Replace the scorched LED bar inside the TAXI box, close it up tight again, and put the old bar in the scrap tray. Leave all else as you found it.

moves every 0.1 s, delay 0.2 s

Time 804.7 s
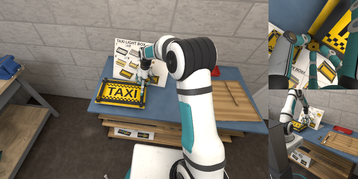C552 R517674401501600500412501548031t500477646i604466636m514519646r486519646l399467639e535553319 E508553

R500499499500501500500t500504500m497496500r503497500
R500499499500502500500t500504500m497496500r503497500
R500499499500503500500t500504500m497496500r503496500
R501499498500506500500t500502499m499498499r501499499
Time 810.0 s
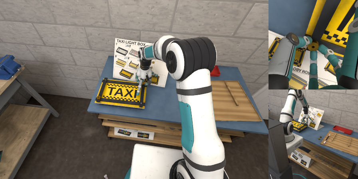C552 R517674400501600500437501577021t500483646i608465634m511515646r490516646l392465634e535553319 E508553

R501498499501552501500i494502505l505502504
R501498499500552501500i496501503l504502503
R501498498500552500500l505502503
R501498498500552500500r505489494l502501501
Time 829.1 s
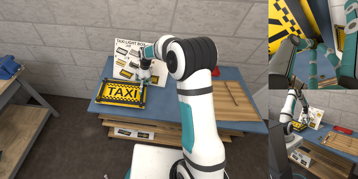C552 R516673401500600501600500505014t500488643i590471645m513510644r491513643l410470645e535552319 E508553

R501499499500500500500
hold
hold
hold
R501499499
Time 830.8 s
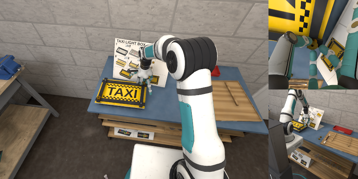C552 R516674400500600500563499578031t500476646i608465634m514519647r487519646l390464631e535552318 E508553

R501499499500447500500t500502500r500499500
R501499499500447499500t500503500i504499496m500499500
R501499499500447499500
R500499499500459500500
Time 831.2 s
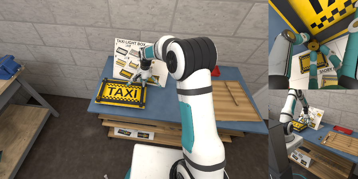C552 R517674400500600501490499599033t500475647i609465632m514520647r486519646l388463629e535552318 E508553

R501499499500480500500
R501499499i504498496
hold
hold
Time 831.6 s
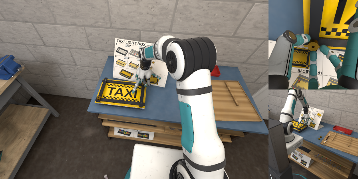C552 R517674400500600500445500584031t500476647i610465632m514519647r486519646l388463629e535552319 E508553

Rt500505499i501500499m498497500r502497500
Rt500506499m497496500r503496500
R501498499500502500500t500506500m497496500r503496500
R501498499500504500500t500505500m496496500r503496500
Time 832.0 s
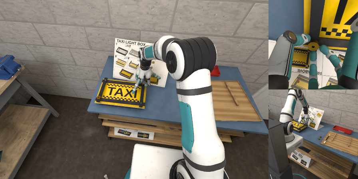C552 R517674400501600500446500584027t500479647i612464630m513518647r487518647l388463629e535553319 E508553

R500499499500510500500t500503498m498497498r502497498
R500499499501518501500t500509494i499500500m494493495r505492495l503501503
R501499499501532501500t500515491i496501503m491489492r508488492l505502505
R501498499500545500500t500517490i494502505m490489492r508487492l506502505
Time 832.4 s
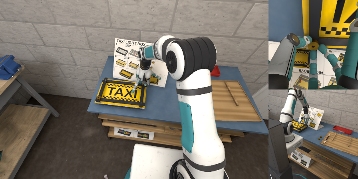C552 R516674401501600500455500589022t500481647i611464631m512515647r489516647l388463629e535552319 E508553

R501498499500551500500i495502504m488490492r507486492l506502505
R501498499500552501500i497501502m487492492r505484491l506502505
R502498499501552501500i499500501m485494492r502482491l506502505
R503498499500552500500m486496494r501480491l506502504
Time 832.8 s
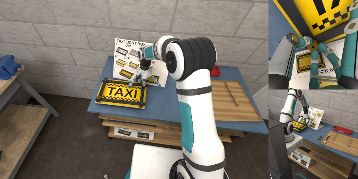C552 R516674400500600501518499598020t500483645i601467639m514510646r494519646l394465635e535552318 E508553

R503498498500552500500i501499499m486497495r497479492l506502504
R504499496500553500500t501514492m488499496r496478492l506502504
R505499495500553500500t501514492m490502498r494478492l506502504
R504502493499549501500t500509495m494496496r500487495l504501502
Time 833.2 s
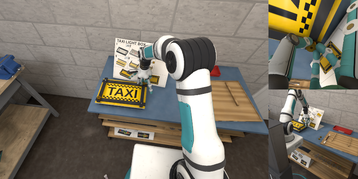C552 R516673401500600502581499558013t500486644i598468641m509507643r498518645l401468640e536552318 E508553

R503503494499531500500t500510494r499487494
R502503494m492495495
Rl502501501
hold
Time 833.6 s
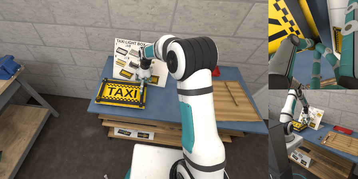C552 R516673401500600502600500506012t500488643i597468642m511506643r502516643l407469643e535552318 E508553

R501499499500500500500l503501501
hold
Rr497486495l502501501
hold
R501499499500500500500
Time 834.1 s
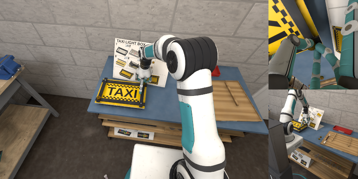C552 R516673402500600502600500506011t500488643i597468642m510507643r501517644l410471645e535552318 E508553

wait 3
Ri504499497m493495495r500488495
R501500497t500507496m494498497r498489496l498499499
R501502494499501500500t500498500i511497492m500505500r493496499l488496493
R501503493t500488503i510497492m505512503r488504502l483494489
R501503494498500499500t500485504i515495488m506514504r486506504l483495489
Rt500483505i509497492m505511503r487507503l488496491
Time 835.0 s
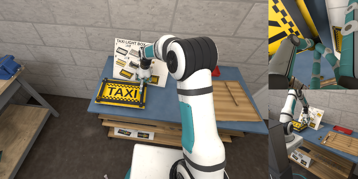C552 R516673402500600502600500505012t500488642i601467639m510508643r500517643l404469642e535552318 E508553

Ri506498494r491504502l492498493
Rt500498500m501503500r496501500
Rr499499500l498499498
R502494498t500502500
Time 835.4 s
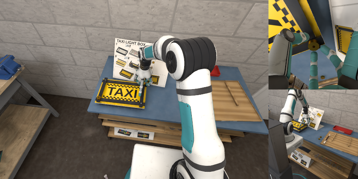C552 R516674401501600501600499505039t500471647i611464630m516521647r484523647l389464631e535552318 E508553

R502487498
R511482493
R525482485500501501500
R539486477
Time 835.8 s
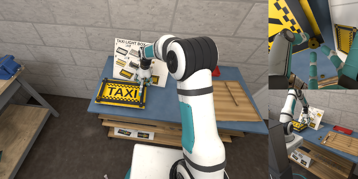C552 R517671400501600501600499505038t500473647i612463629m516522646r484522647l387463629e536550316 E508553

R549492472500502500500
R554497470
R555499468499501500500
R555500468499502500500
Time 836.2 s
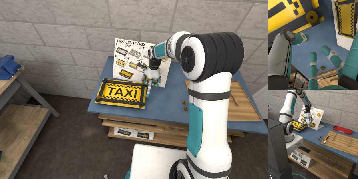C552 R534666390500600501600500503038t500473647i612463629m516522646r484522647l387463629e545542307 E508553

R555499468
R555499468500501499500
R555500469500501499500
R552505470499502500500
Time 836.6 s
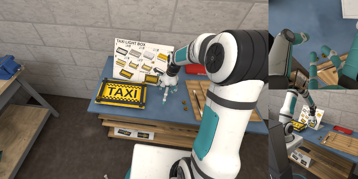C552 R557666377499600501600501501038t500473647i612463629m516522646r484522647l387463629e553536298 E508553

R548512472
R541520476500501499500
R533526481500501499500
R524525486
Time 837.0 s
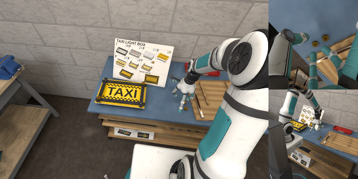C552 R578670365499600500600501499038t500473647i612463629m516522646r484522647l387463629e560535295 E508553

R515519491
R508510494500501499500
R503503497
hold
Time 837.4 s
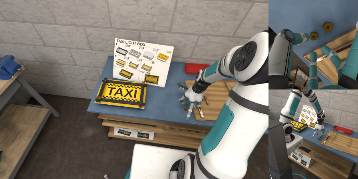C552 R587680360499600500600501498038t500473647i612463629m516522646r484522647l387463629e565538299 E508553

hold
hold
hold
R500506499
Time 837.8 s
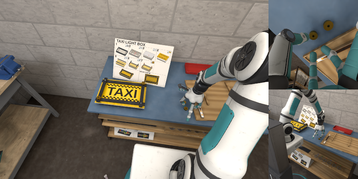C552 R587680360500600500600500498038t500473647i612463629m516522646r484522647l387463629e565538299 E508553

R500514499
R501520500
R501520500500499500500
R500516499
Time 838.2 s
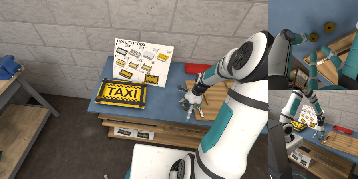C552 R587685360500600500600500498038t500473647i612463629m516522646r484522647l387463629e566541303 E508553

R500512498
R500509498
R500507499
hold
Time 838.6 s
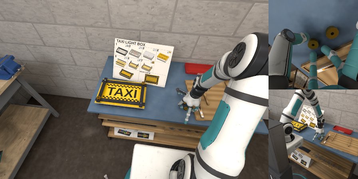C552 R587691359500600500600500498038t500473647i612463629m516522646r484522647l387463629e568544307 E508553

R501501499
R501501499
hold
Rt500502500m499499500r501499500
Rt500505500m497496500r503496500
Rt500509500m495493500r505493500
Rt500505500m497496500r503496500
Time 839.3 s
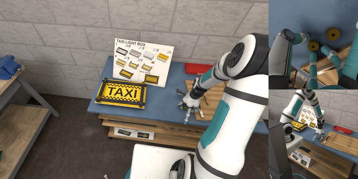C552 R587692360500600500600500499037t500474647i612463629m515521646r484521647l387463629e568544308 E508553

Rt500505500m497496500r503496500
Rt500501500m499499500r501499500
Rt500507496i500500501m497496497r503495497l502501502
Rt500512493i497501503m494492494r506491494l506502505
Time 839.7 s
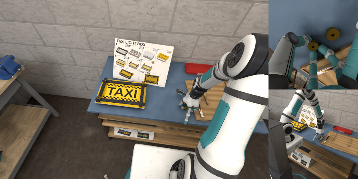C552 R588692360500600500600500498024t500480647i612463629m512516647r488516647l387463629e568544308 E508553

R500500499t500515492i494502505m493490493r508489493l506502505
R499494499500499500500t500513493i494502505l506502505
R498487499500495500500i494502505m494491495l506502505
R493481499500481500500i494502505l506502505
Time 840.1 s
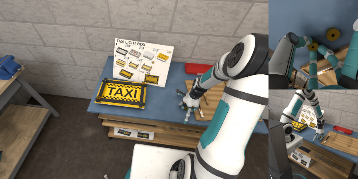C552 R587692360500600500600500499020t500483646i608465633m510515645r489515646l393465634e568544307 E508553

R487478499500466500500i494502504l506502504
R483477499500457500500i494502504l506502504
R482477499500455500500i494502504l506502504
R482477499500454501500i493502504l506502504
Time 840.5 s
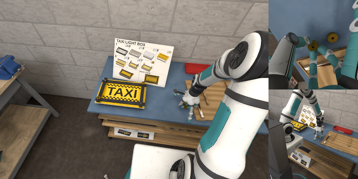C552 R582683360500600500591500541020t500483646i601467639m511515645r489515646l401468640e563539301 E508553

R482477499500453501500i493502504
R481478499500453500500i493502504l502501501
R480480499500454500500
R479482500500454500500
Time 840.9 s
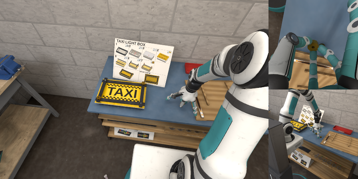C552 R574674360500600500544500590020t500483646i593470643m511515645r489515646l406470644e558534294 E508553

R478485500500454500500i498501501l501500500
R477488499500453500500
R476490499500453501500l502501501
R474493499500454501500l503501501
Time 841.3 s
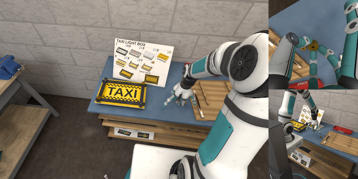C552 R565667360500600500477500597020t500483646i590471645m511515645r489515646l407470644e554532289 E508553

R473496499500455500500
R473497499500456500500
R473497499500456500500
R473498499500456500500
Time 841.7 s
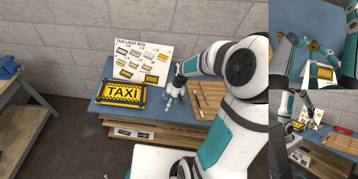C552 R553665360500600500421500561020t500483646i589471645m511515645r489515646l410471645e550531288 E508553

R473498499500457501500
R474498499500457501500
R474498499500456501500
R473498499500456500500
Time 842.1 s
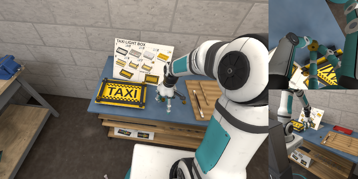C552 R541665360500600500400500501020t500483646i589471645m511515645r489515646l410471645e547531287 E508553

R473497500500456500500
R473497499500456501500
R474498499500457501500
R474498499501457501500
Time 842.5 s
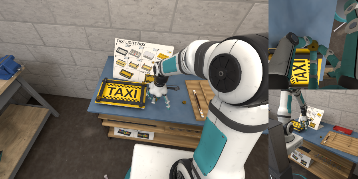C552 R529664361500600500420500440020t500483646i589471645m511515646r489515646l410471645e543532288 E508553

R473498499501456501500
R473498499500456500500
R475498499500458500500
R480498499500466501500
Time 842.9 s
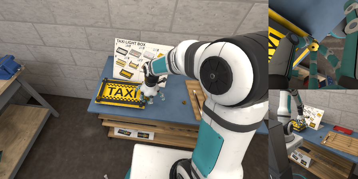C552 R518664361500600500473500404020t500483646i589471645m511515646r489515646l410471645e539532289 E508553

R486498499500476501500
R493498499500488500500
R498499499500496500500
hold
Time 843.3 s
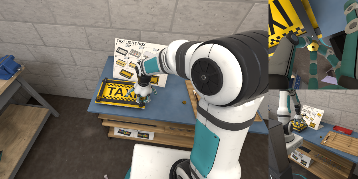C552 R511663361500600500511500401020t500483646i589471645m511515646r489515646l410471645e537533290 E508553

hold
R501506499
R502514499
R502519499
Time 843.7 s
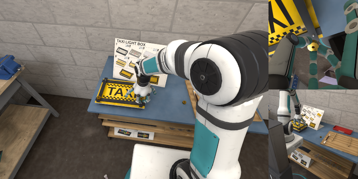C552 R511665361500600500511500401020t500483646i589471645m511515646r489515646l410471645e537533291 E508553

R501518499501501501500
R501513499
R501507499
R501504499
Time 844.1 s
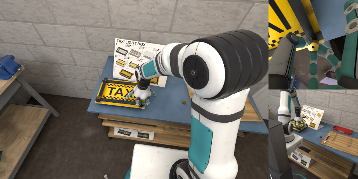C552 R511672361499600500510500401020t500483646i589471645m511515646r489515646l410471645e535535295 E508553

R501503499
hold
hold
R501500499500507500500
R501500499500517500500
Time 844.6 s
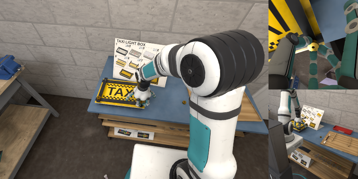C552 R511674361499600500510500401020t500483646i589471645m511515645r489515646l410471645e535536296 E508553

R501500499500532500500
R501500499500545500500m492492494r505489494l501500500
R501500499500552500500
R501500499500553500500
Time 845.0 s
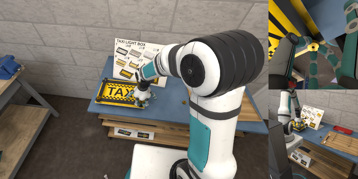C552 R511674361499600500476500403020t500483646i589471645m511515645r490515646l411471645e535536296 E508553

R501500499500553501500
R501500499500553501500
R501500499500553500500
R500500499499553500500
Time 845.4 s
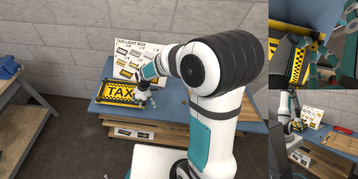C552 R511674361499600501415500447020t500483646i589471645m510515645r489515646l412471645e535536296 E508553

R501500500499553500500m494491495r507489494
R501500500500553500500
R501500499500553500500
R501500499500553501500
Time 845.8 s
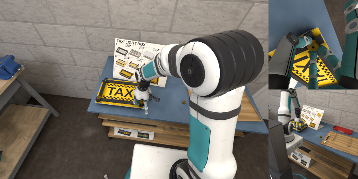C552 R511674361500600500402500521020t500483646i589471645m511515645r489515646l412471645e535536296 E508553

R501501499500553501500
R501500499500553500500
R501500499500553500500
R501501499500553501500
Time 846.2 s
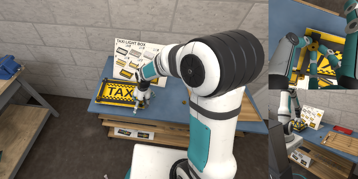C552 R511674361499600500445499584020t500483646i589471645m511515646r490515646l412471645e535536296 E508553

R501500499500553501500
R501500499499553500500
R501501499499553500500
R501500499500553500500
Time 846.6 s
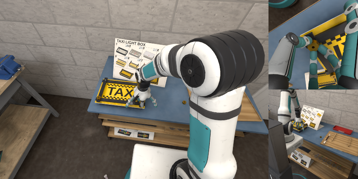C552 R511674361499600501519500598020t500483646i589471645m511515646r490515646l412471645e535536296 E508553

R502500499500553500500
R501501499500553501500
R501500499500553501500
R501500499500553500500
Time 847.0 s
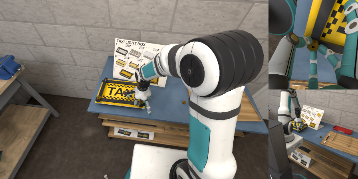C552 R511674361500600500583500556020t500482646i589471645m511514645r490515646l412471645e535536296 E508553

R501501499500553500500
R501500499500553500500m492492495r505489494
R501500499500553500500
R501501499500552500500
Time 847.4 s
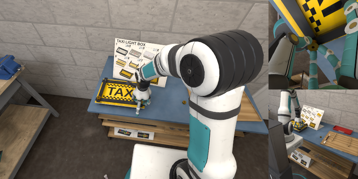C552 R511674361499600500598501482020t500482646i589471645m511514645r490515646l412471645e535536296 E508553

R501500498500552501500
R501500498500539501500
R501501499500519500500
hold
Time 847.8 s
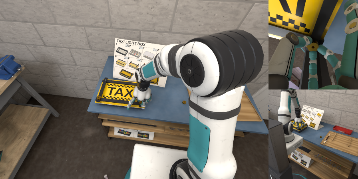C552 R511674361499600501560501420020t500482646i589471645m510515646r489515646l412471645e535536296 E508553

hold
R501500498m495492495
R500499498500498500500t500506497m497496498r503495497
R500499498500493500500t500500499m499500500r500500501
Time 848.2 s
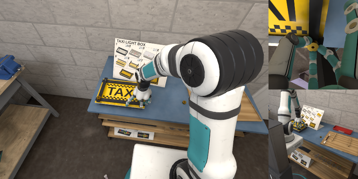C552 R511674361500600501552501415020t500482646i589471645m510515646r489515646l412471645e535536296 E508553

R500499499500475500500t500499500m500501500r500501500
R501499499500457500500r500501500
R501499499500448500500m501500500r500501500
R501499499500446500500t500499500i503499499m502501500r499502500l497499499
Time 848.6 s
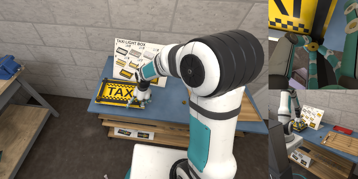C552 R511674361500600500578500438024t500480646i589471645m510517646r488516646l412471645e535536296 E508553

R501499499501446500500t500498500
R501499499501447500500t500498499m502501499
R501499499500447500500i502499499m501501500l498499499
R500499499500446500500t500499500i510497494l489496493
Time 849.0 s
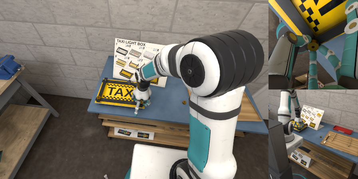C552 R511674361500600501599500512027t500478646i592470644m512518646r487517646l409470644e535536296 E508553

R501499499500446500500t500499501i515495490m501501501r499501500l485495490
R501499499500447500500t500499501i514496490l485495490
R501499499500447500500i510497491l489497492
R501499499500446500500i504499496r500501500l493498495
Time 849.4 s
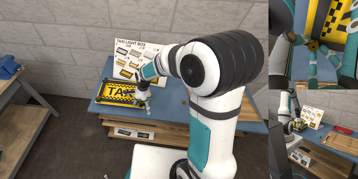C552 R511674361500600500561500579030t500477646i606466635m513519646r486518646l395465635e535536296 E508553

R501499499501446500500i504499497l496499496
R501499499501447500500i502499498
R501499498500447500500
R500499499500447500500i504499497
